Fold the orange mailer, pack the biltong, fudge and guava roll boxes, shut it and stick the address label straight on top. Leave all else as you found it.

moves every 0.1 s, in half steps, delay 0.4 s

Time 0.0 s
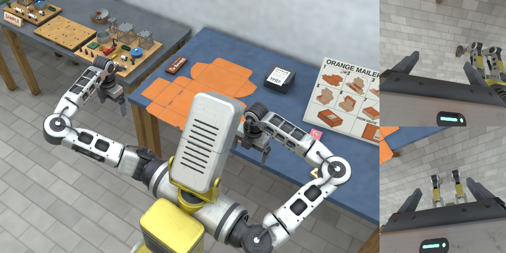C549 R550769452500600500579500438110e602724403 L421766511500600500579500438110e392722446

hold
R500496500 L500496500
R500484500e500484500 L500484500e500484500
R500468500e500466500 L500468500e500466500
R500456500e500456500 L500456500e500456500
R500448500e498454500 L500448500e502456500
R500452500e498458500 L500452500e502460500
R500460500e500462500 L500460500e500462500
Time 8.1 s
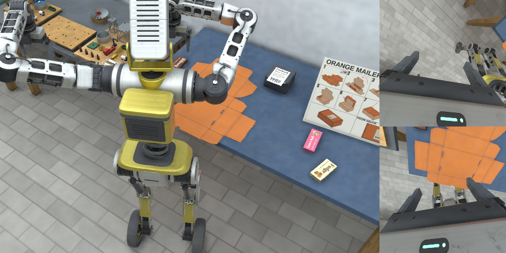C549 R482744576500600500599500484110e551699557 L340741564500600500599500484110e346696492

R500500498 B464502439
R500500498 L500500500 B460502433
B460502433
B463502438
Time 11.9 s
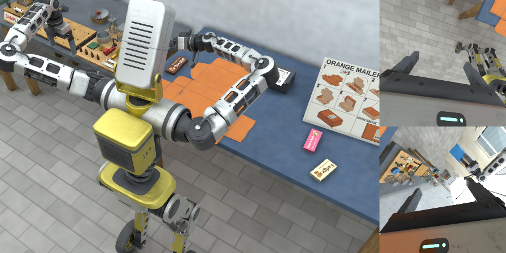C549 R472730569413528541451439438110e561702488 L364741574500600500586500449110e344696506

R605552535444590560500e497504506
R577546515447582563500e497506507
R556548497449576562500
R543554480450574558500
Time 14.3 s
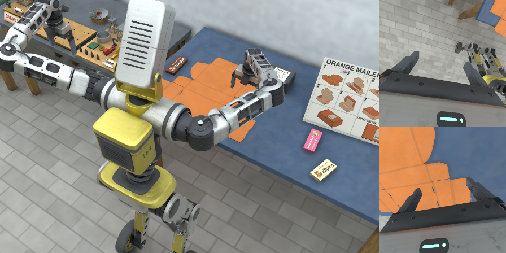C549 R560792558493600505583509445110e568722485 L364740574500600500586500449110e344696506

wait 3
R500500502
hold
hold
L536522484500500500460
L573544471498502498460
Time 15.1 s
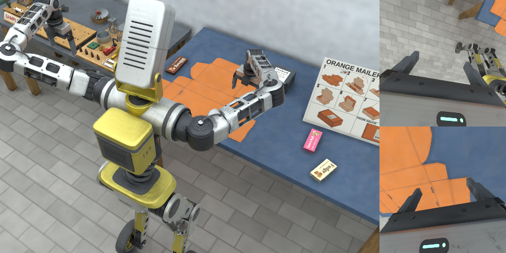C549 R560793558493600505582509444110e569723485 L364741574500600500586500449110e344696506

L588552468498502498460
L587552472498502498472
L587554480499502496500
L587556490
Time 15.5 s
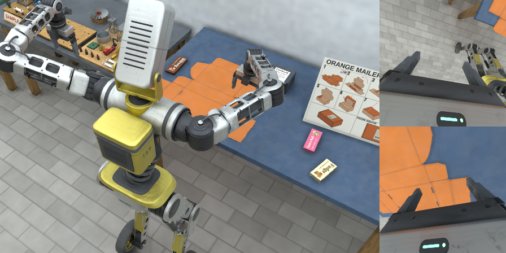C549 R560793558493600505582509444110e568723485 L370744572500600500586500449089e344696505

L587558503
L588558511498502498500
L586558517
L583556522
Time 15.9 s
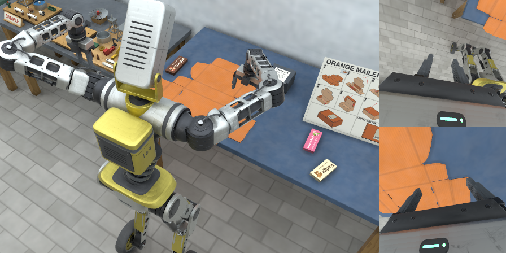C549 R560793558493600505582509444110e568723485 L389756567502600499585498447046e343697509

L577550521
L568546519500500498500
L568548519
L577552521498502498500e571632563
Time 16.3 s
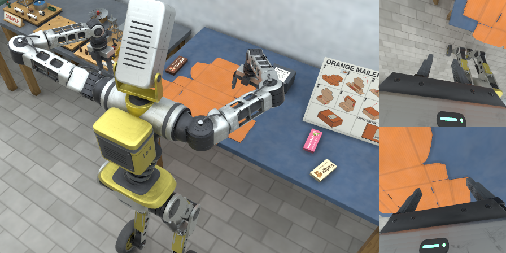C549 R560793558493600505582509444110e568723485 L408768569502600498584497447046e345706528

L585556523e581606554
L587556523e578570548
L587556525e576550539
L586550529
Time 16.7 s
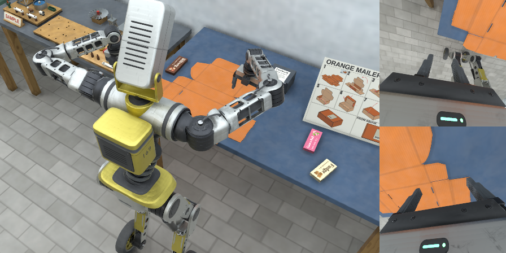C549 R560793558493600505582509444110e568723485 L423779574504600498584496447046e354736547

L589542536500502498500e581534532
L589530544501502496500e581514534
L588516552e584506530
L584504559499502496500e590500528
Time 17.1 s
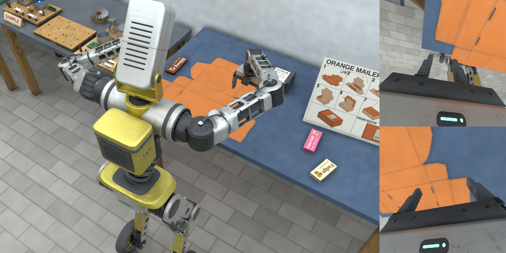C549 R560793558493600505582509444110e568723485 L442791579504600497584495446046e372753558

L581494565
L581488567
L580484569501502496500
L578484568
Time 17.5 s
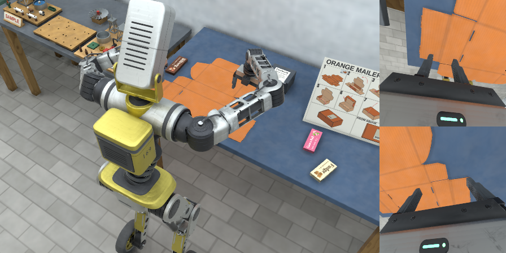C549 R560793558493600505582509444110e568723485 L461797589505600496584494445046e391758565

L563488555
L531494528500500498500
L506498509
hold
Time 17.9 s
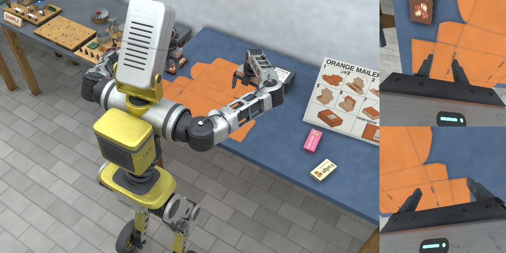C549 R560793558493600505582509444110e568723485 L479794603506600495583492444046e412755570

hold
hold
L500500502
L499500504
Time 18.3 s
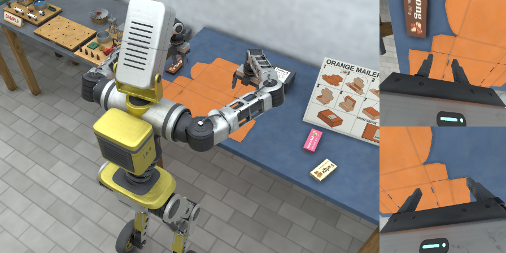C549 R560793558493600505582509444110e568723485 L485793609507600495583492444046e424750570

hold
hold
hold
R497542504500500500460 L495544505
R495586507500500500460 L490586510
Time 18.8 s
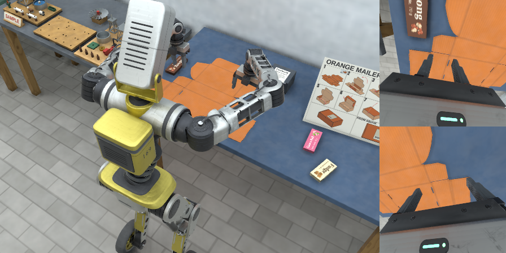C549 R560793558493600505582509444110e568723485 L485793609507600495583491444046e424750570

R494606509498500500460e481550525 L489604512
R494596509500500498476e479546524 L491594513
R495566505e484534517 L495566507
R497538504 L498538500
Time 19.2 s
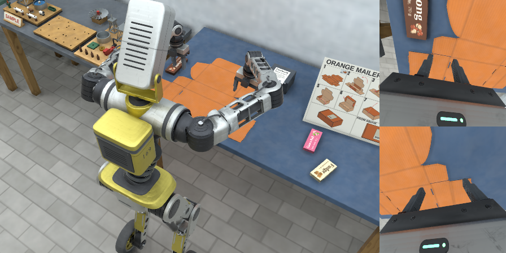C549 R560799558492600505582509444077e568725486 L485799610507600495583491444046e424752570

R497520504 L502522498
R495516503 L505516497
R495508503 L507508497
R493504505 L507504495
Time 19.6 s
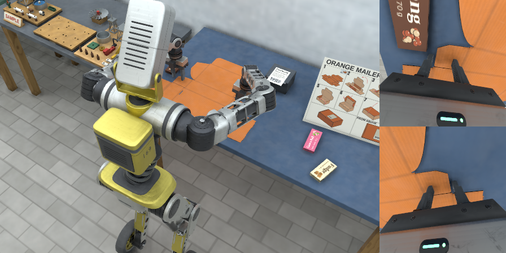C549 R559816560493600505582508444046e564735490 L483816612507600495583491444046e425758567

R491504506 L510504492
R488504508 L512504492
R489500506501498504500 L509498494496500497500
R493492505503500507500 L507492495497500495500
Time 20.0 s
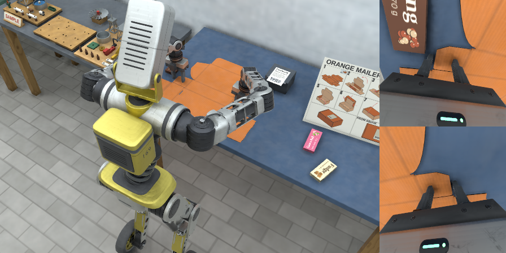C549 R558819561494600505582508444046e563737491 L483819611507600496583492444046e426759566

R491480504506500509500 L507480495496500491500
R489468506508500510500 L509470494494500489500
R488464508508500512500 L512464492492502488500
R484462511510498514500 L516462491490502486500
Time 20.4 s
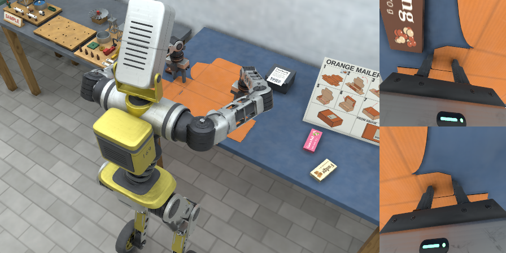C549 R557819561493600504583508444047e562737492 L485819611507600495583492444047e427759566

R481462513510498514500 L521462488490500486500
R477464514510500514500 L523464484490500486500
R472466517511500516500 L526466481489502484500
R472470517509500516500 L526470483489502486500
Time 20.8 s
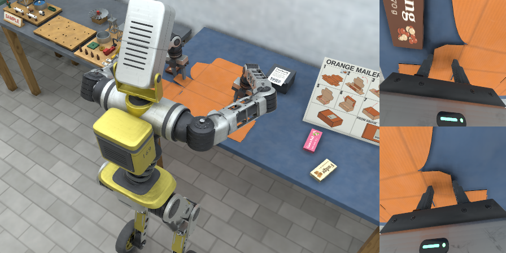C549 R557812562487599509582515444047e565735489 L485812610513599491582484445047e424758567

R489480506503498507500 L509480494495500495500
R510494492496498497500e503486496 L488494508503500505500
R528514481496500491500 L472514519506500509500
R535536476494502489500 L467536522506500509500
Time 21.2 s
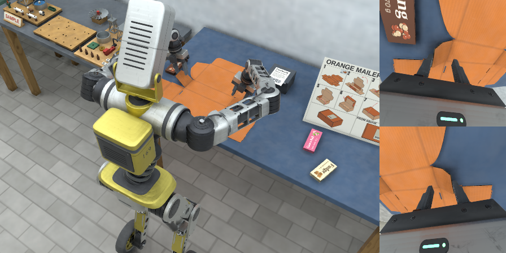C549 R553804564478596515580527446047e567733486 L489804608522596485580473446047e423757568

R524558482 L477558516
R507562495 L491562506e501514494
R495542505 L505542497
R488514510 L514514490
